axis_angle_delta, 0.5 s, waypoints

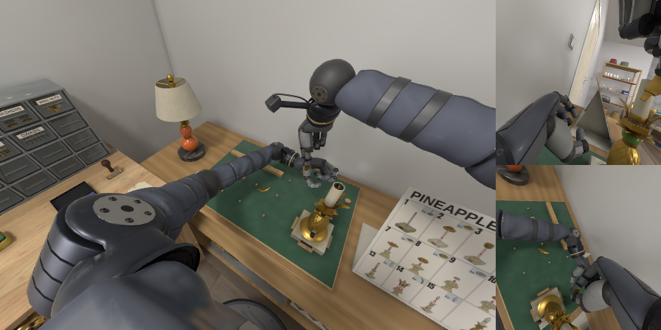R 487 146 277, -20 -29 -94, 79 52 -33, 0, tips 15 37 124, 16 53 126, 6 43 72, -10 40 64, -22 39 58. L 561 75 146, -46 -80 -38, -66 60 -45, 11, tips 18 -28 106, 17 -66 108, 6 -43 74, -10 -40 66, -21 -39 59. Base. Camera 114 51 612, 55 44 -71, 63 -78 0

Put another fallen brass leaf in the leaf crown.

right position: 1.3 -4.8 -2.2; rotation: 0.06 0.94 -0.33 20.3; thumb: 0.0 0.1 0.0; index: 0.1 -0.2 -0.1; middle: 0.0 0.0 0.0; ring: 0.0 0.0 0.0; little: 0.0 0.0 0.1
left position: 1.8 -3.5 -3.7; rotation: 0.56 -0.76 0.32 8.9; gripper: 1.2; thumb: 0.0 0.0 0.0; index: 0.0 0.0 0.0; middle: 0.0 0.0 0.0; ring: 0.0 0.0 0.0; little: 0.0 0.0 0.0
base: 0.0 0.0 0.0
